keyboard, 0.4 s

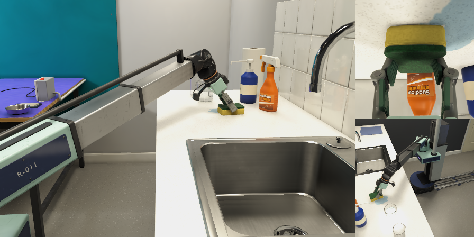R 212 327 1306, 56 82 13, -22 0 97, 48. Base. Camera 1266, 0 28 96, 100 0 0

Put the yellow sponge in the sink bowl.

> d5 s19 x2
